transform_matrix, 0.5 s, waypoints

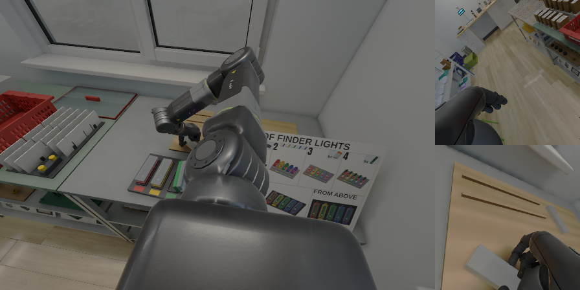R 209 -609 19, 0 0 -100, -59 -80 0, 19, tips 17 23 107, 17 69 108, 7 44 67, -10 41 61, -21 40 55. L 517 139 524, 0 0 -100, -100 0 0, 96, tips 15 12 123, 21 -106 124, 4 -106 125, -13 -107 122, -28 -104 102. Base. Head -81 47. Camera 23 -81 601, 7 -67 -74, -99 -15 4
right matrix: 0.804 -0.595 0.002 0.209 -0.595 -0.804 0.001 -0.609 0.001 -0.002 -1.000 0.019; gripper: 0.019; thumb: 0.017 0.023 0.107; index: 0.017 0.069 0.108; middle: 0.007 0.044 0.067; ring: -0.010 0.041 0.061; little: -0.021 0.040 0.055
left matrix: -0.001 -1.000 -0.001 0.517 -1.000 0.001 0.002 0.139 -0.002 0.001 -1.000 0.524; gripper: 0.096; thumb: 0.015 0.012 0.123; index: 0.021 -0.106 0.124; middle: 0.004 -0.106 0.125; ring: -0.013 -0.107 0.122; little: -0.028 -0.104 0.102
base: 0.000 0.000 0.000
head: -1.420 0.819

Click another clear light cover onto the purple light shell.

right matrix: 0.669 -0.743 0.011 0.182 -0.743 -0.669 -0.019 -0.568 0.022 0.004 -1.000 0.070; gripper: 0.004; thumb: 0.018 0.032 0.104; index: 0.019 0.058 0.104; middle: 0.007 0.045 0.064; ring: -0.010 0.042 0.057; little: -0.021 0.041 0.053
